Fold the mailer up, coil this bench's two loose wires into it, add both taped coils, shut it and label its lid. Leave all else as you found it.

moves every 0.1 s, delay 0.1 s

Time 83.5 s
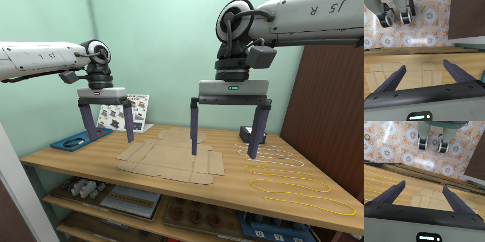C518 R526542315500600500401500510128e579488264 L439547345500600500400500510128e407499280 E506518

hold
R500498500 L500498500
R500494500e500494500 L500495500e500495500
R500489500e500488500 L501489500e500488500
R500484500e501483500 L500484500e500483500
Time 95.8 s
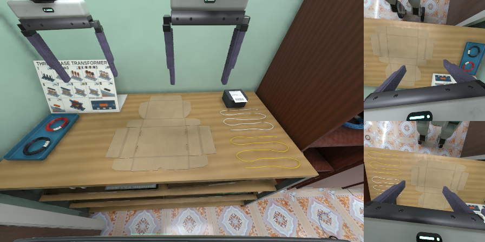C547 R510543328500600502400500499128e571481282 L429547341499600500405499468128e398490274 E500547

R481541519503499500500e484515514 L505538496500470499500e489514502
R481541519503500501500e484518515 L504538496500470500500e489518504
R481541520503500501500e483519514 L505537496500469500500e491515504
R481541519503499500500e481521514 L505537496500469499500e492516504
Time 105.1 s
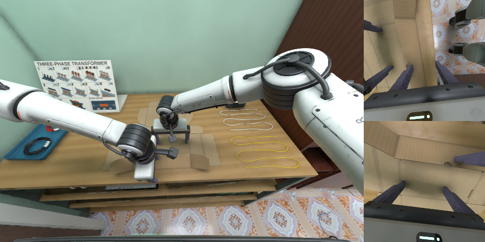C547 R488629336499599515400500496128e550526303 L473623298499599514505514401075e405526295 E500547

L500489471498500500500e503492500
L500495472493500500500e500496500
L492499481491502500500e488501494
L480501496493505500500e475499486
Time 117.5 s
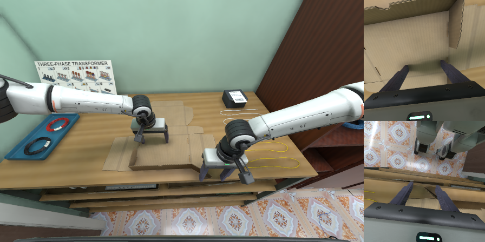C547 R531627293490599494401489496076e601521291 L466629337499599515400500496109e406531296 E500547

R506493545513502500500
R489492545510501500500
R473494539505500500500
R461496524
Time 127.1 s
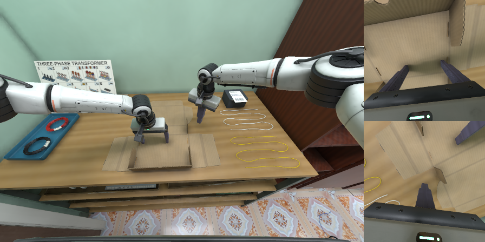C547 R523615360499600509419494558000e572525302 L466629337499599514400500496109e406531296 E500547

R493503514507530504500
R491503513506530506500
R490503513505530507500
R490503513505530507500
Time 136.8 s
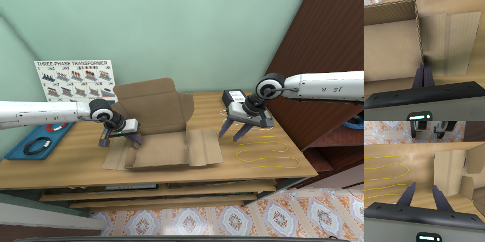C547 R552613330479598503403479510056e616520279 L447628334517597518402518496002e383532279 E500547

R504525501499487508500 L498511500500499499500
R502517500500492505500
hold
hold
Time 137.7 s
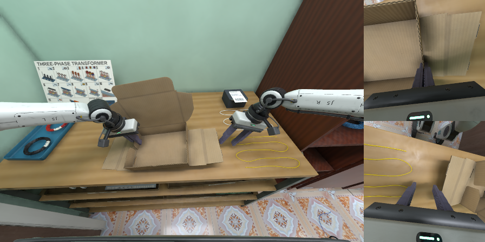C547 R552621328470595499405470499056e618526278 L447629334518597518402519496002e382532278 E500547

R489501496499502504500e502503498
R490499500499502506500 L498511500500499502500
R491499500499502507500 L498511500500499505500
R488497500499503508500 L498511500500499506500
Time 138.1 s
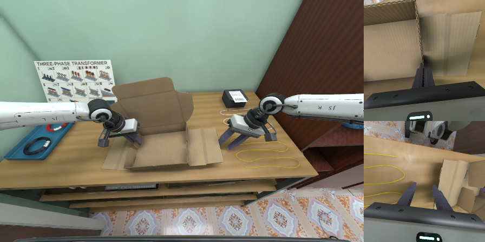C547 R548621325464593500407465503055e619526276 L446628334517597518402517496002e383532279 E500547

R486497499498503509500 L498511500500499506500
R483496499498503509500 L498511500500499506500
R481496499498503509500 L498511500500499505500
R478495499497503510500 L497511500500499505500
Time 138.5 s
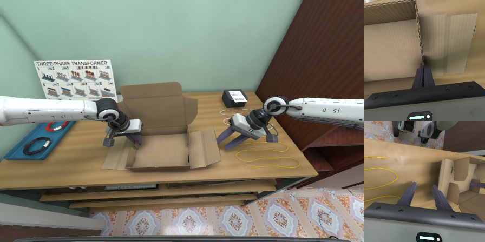C547 R543619324453588500412453508055e621530274 L446628334506598518400507496002e387531283 E500547

R477495499497503512500 L497511500500499505500
R475493499497503514500 L497511500500499504500
R473490500498503514500
R469490500499502512500
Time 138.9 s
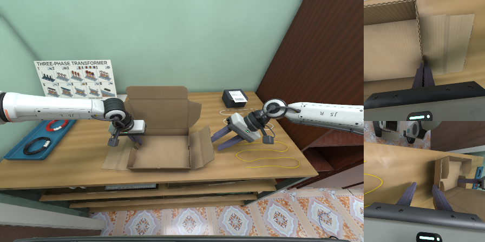C547 R532616323436577499424437515056e622536273 L447628334499598518400500496002e390530286 E500547

R466491501499501510500e494508507
R466495501499500506500e489503513
R466498501e485496518
R468503502500500497500e479492523
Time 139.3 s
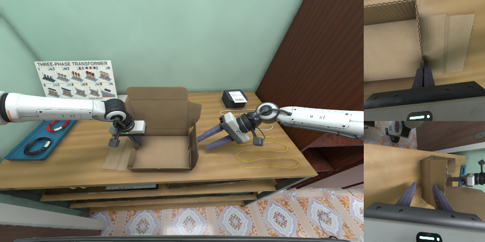C547 R520613323427568499432428517056e619539276 L447629334499598518400500496002e390530286 E500547

R471505503500499493500
R476506507501499490500
R480505510501499489500
R488505507500499492500
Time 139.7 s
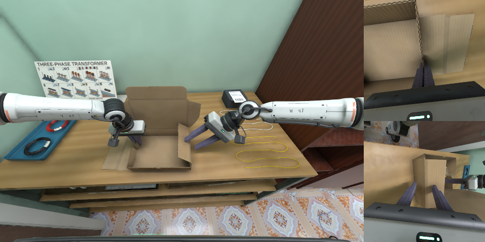C547 R509614324433574499426434516056e610533286 L446629335499598518400500495002e390530286 E500547

R495504504500500497500
hold
hold
R501507499502496487482
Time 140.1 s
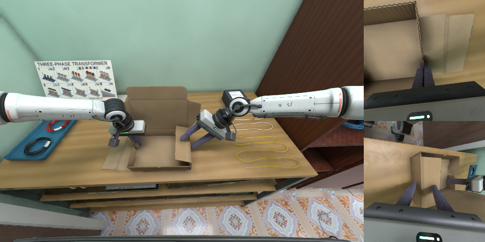C547 R506614326438578500422439515056e605530290 L446629335499598518400500495002e390530286 E500547

R502512498504492475500
R503517497504490469500
R504519498503491468500e430470520
R506521499501494468500e429481515
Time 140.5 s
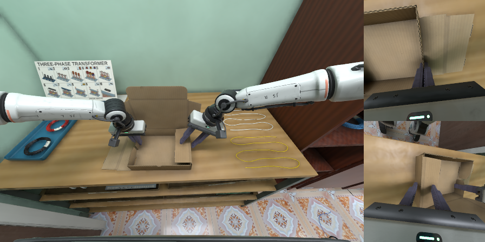C547 R506618325467595500406467503039e582515298 L446629335499598518400500495002e391530286 E500547

R506521499500497471500e439502512
R505513501500499482500e465508507
R503506501500500493500
hold
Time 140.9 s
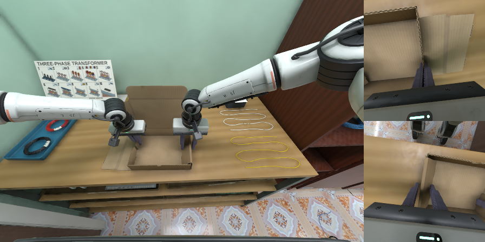C547 R507623324498600500400498498039e567515301 L447629335499598518400500495002e391530286 E500547

hold
hold
R505503502500501493468
R507503502500501488500
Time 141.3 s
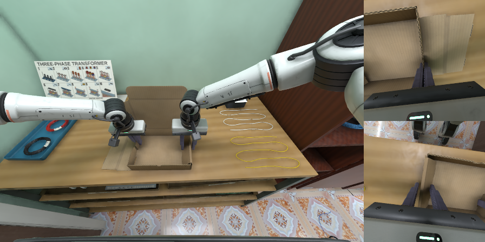C547 R507624325500600500400500499039e565515301 L446629335499598518400500495002e390530286 E500547

R507503502500500485500
R507503502500500486500
R506502502500500490500
hold
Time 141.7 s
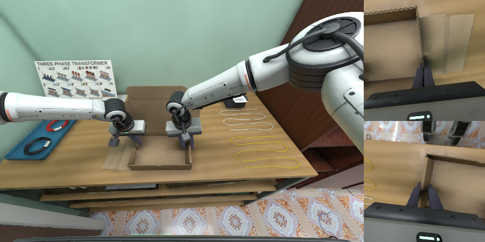C547 R508624325517599501401517499026e555515301 L447629335499598518400500495002e391530286 E500547

R507506502
R507509502e499510502
R506513502500500497500e501514503
R506516502500500499500e504514503
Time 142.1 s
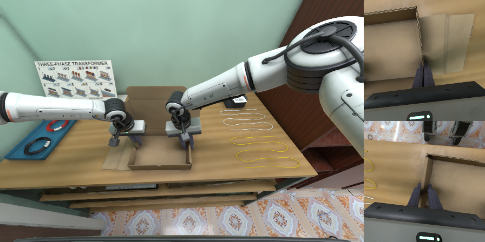C547 R508624325517599501401517499023e556517302 L446629335499598518400500495002e390530286 E500547

R505518502499500502500
R505519502499500506500
R504520502499500509500
R504519502499500510500
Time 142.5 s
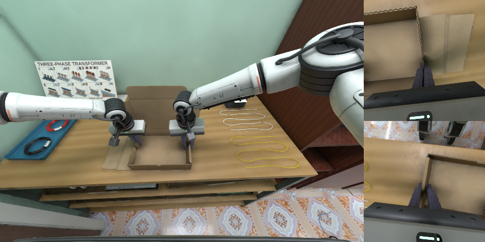C547 R508624325506600501400506499019e562518303 L446629335499598518400500495002e390530286 E500547

R505517501499500505500
hold
hold
R503508501499500498500
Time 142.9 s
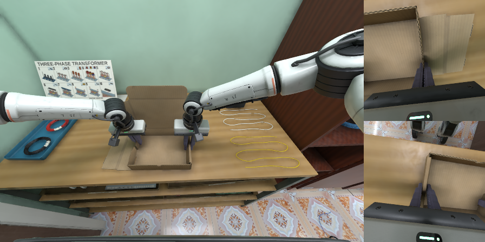C547 R508625325497600501400497499016e570519302 L446629335499598518400500495002e390530286 E500547

R501503501
R501501501
hold
hold
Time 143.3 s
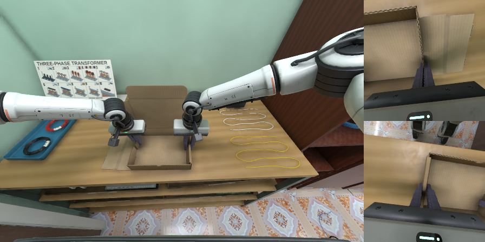C547 R508625325497600500400497499016e569518302 L446628335499598518400500495002e390530286 E500547

hold
hold
R500501501
R500501501500500499525
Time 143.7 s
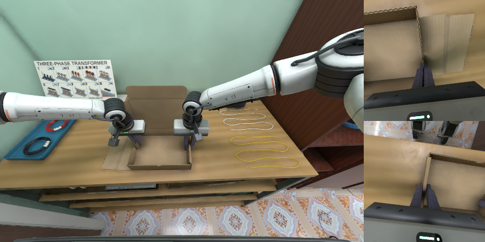C547 R508625325497600500400497499015e569519302 L446629335499598518400500495002e390530286 E500547

R500498501500500498500
R501496501
R500497501499500498500
R501501501499500497500
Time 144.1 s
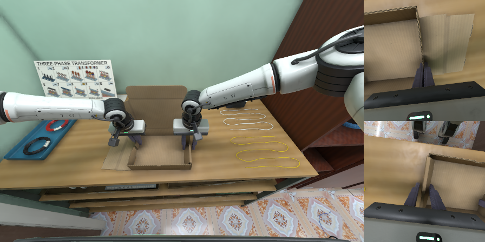C547 R508623325499600500400499499040e569518301 L446629335499598518400500495002e390530286 E500547

R501503501500500491500
R501504501500500486500
R500504501500500484500
R501504501500500485500
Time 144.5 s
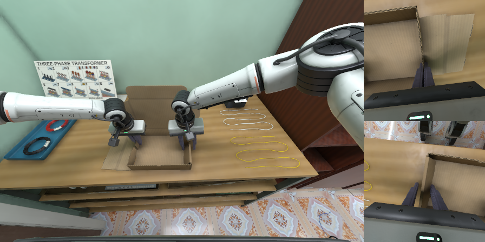C547 R508624325517599500401517499040e557518302 L446629335499598518400500495002e390530286 E500547

R501503501500500491500
hold
hold
hold
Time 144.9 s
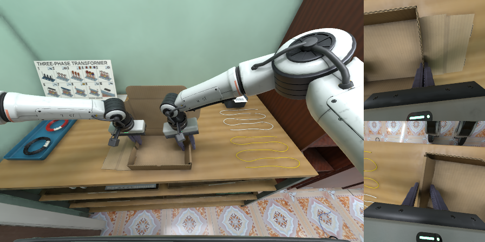C547 R509625325524597500403524499040e552520302 L446629335499598518400500495002e390530286 E500547

hold
R501501502500500500460
R503500502
R504499501
R504499501
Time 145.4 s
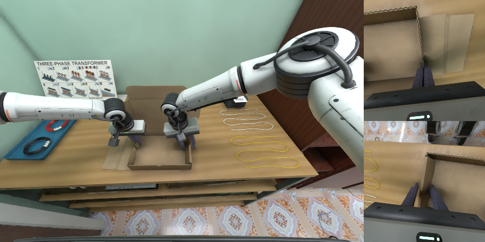C547 R509624325524597500403524499040e552519302 L446629335499598518400500495002e390530286 E500547

R503500501
hold
hold
R501505501500500499491
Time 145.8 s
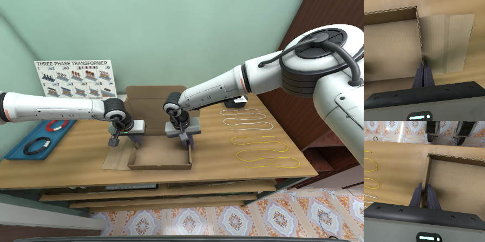C547 R510624325522598500402522499017e554518302 L446629335499598518400500495002e390530286 E500547

R501508501500500500500
R501511501500500501500 L498511499499500500500
R500514501500500502500
R500515501500500505500e507503501
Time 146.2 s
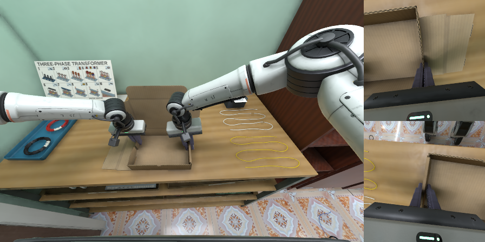C547 R509624325517598501402517499016e557519302 L446629335499598518400500495002e390530286 E500547

R500516501499500507500
R500516501499500510500
R500513501499500511500
R501509500499500506496
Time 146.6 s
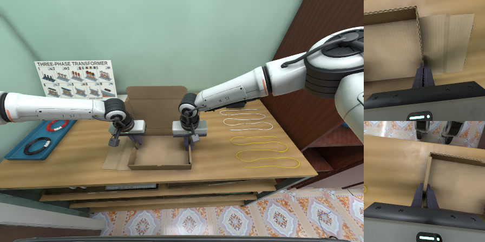C547 R509627325501600501400501499010e565519302 L446629335499598518400500495002e390530286 E500547

hold
R502506500499500499496
hold
hold
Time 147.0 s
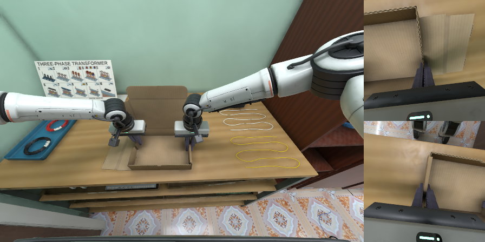C547 R509627325499600500400499499009e569520302 L447629335499598518400500495002e390530286 E500547

hold
L500501501500500500500
hold
hold
hold
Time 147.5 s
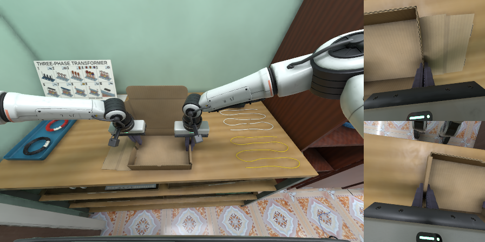C547 R509627325499600500400499499009e569519302 L447629334499598518400500495002e391530285 E500547

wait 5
L500501501500500500540
L500501501500500500540
L500501501500500500540
L500501500500500500540
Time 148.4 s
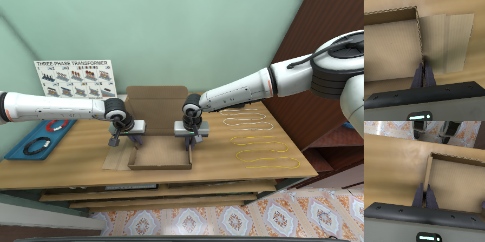C547 R509627325499600500400499499009e569519302 L447629334499598518400500495018e391530285 E500547

R501506500 L500501500500500500527
hold
hold
hold
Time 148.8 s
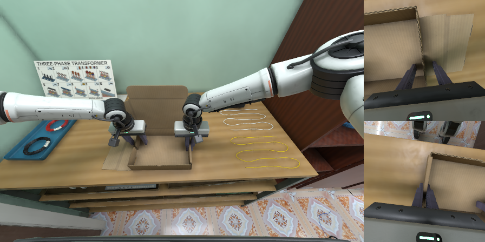C547 R509627325499600500400499499009e569520302 L447629334499598518400500495055e390530285 E500547

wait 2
L500496500
L499488499499501500500
R501506500 L499474499499502500500
L500459499500502500500
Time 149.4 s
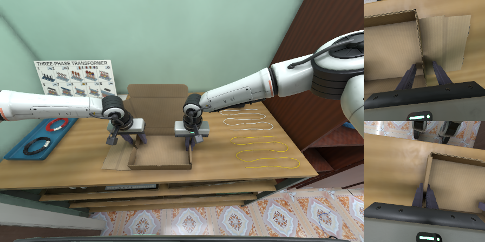C547 R509627325498600500400499499009e569519302 L446625334499598517400500496056e390529285 E500547

L493456498499502500500
R501506500500500502500 L479466496498501500500
R501506500500500503500 L465480493496500500500
R501506500499500505500 L454490491495499499500
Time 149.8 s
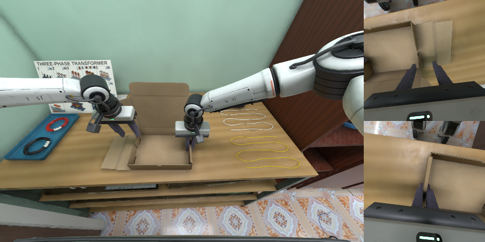C547 R509627325497600501400497499009e570520301 L440608332500599516400500499056e384522278 E500547

R501506500499500507500 L450497490495496497500e474504466
R501505500500500508500 L449501490495492494500e475506463
R501505500500500507500 L450503489495490493500
R501505500499500506500 L452504490495490492500
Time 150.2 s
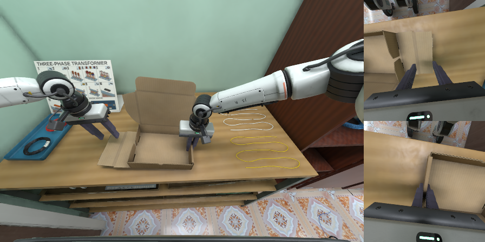C547 R509627325487599500401487499009e576521300 L419607327506599509401507490056e373524264 E500547

R501505500499500505500 L460512491496495490500
R500506500499500504500 L473523494497504489500
L485529497498509490500
R500506500500500501500 L493528499499511491500
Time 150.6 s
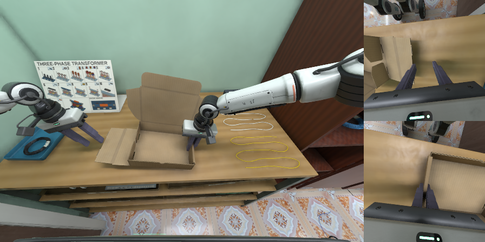C547 R510627325480598500402480499009e582522300 L404614324522598504403522488056e367529252 E500547

L497521500500509494500
hold
L500502501500501500500
hold
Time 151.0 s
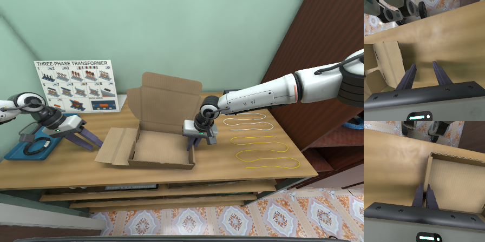C547 R510627325479598500402479499009e583522299 L403621323529596501404529497056e367532253 E500547

R500506500499500500500
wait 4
L501500500
hold
hold
